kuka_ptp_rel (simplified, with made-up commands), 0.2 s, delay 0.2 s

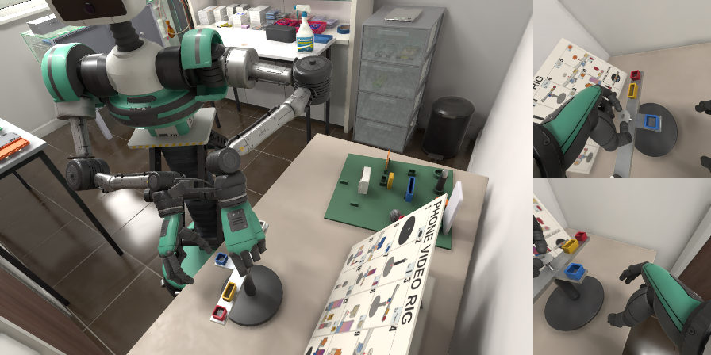R joints 46 -2 -68 90 -4 -77 106, 486 197 82, 21 54 -82, 93 -36 0, 72, tips 15 3 124, 24 90 126, 6 91 125, -10 40 66, -21 39 60. L joints 85 74 -85 113 52 -69 66, 522 327 153, 0 0 -100, -95 -32 0, 12, tips 17 -27 106, 17 -65 108, 6 -44 68, -10 -41 61, -22 -40 55. Torso joints 269. Base. Camera 869 475 721, -72 -14 -68, -7 99 -12

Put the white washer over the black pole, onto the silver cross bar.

R: GRIP(72.2)
L: PTP_REL {A1 -0.48, A2 -0.03, A3 -0.17, A4 -0.13, A5 -0.48, A6 0.48, A7 0.26}
L: GRIP(10.2)
